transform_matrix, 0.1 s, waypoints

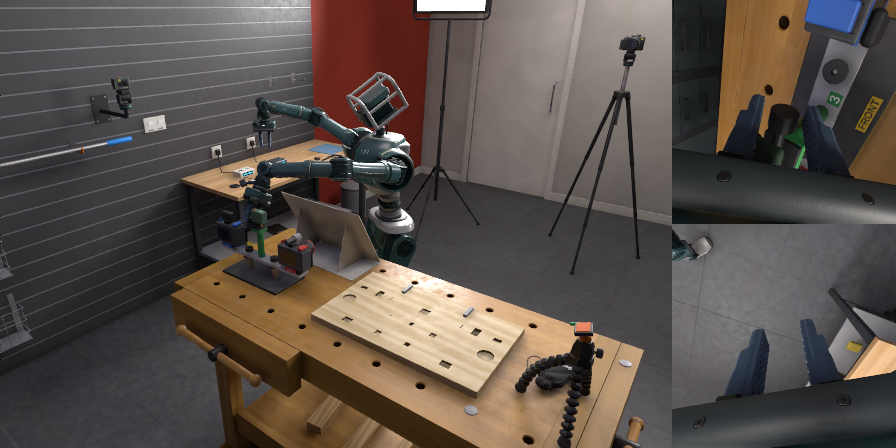R 491 -443 338, 0 0 -100, 94 -35 0, 30. L 658 267 226, 41 32 -85, -69 -51 -52, 35. Base. Camera 795 2021 969, -24 -88 -40, -96 27 -1
right matrix: 0.353 0.936 -0.004 0.491 0.936 -0.353 -0.003 -0.443 -0.004 -0.002 -1.000 0.338; gripper: 0.030
left matrix: 0.599 -0.687 0.411 0.658 -0.801 -0.508 0.317 0.267 -0.009 -0.519 -0.854 0.226; gripper: 0.035
base: 0.000 0.000 0.000

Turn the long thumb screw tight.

right matrix: 0.360 0.933 -0.003 0.491 0.933 -0.360 -0.008 -0.443 -0.009 0.000 -1.000 0.338
left matrix: 0.600 -0.681 0.420 0.647 -0.800 -0.509 0.317 0.261 -0.003 -0.526 -0.850 0.243; gripper: 0.042
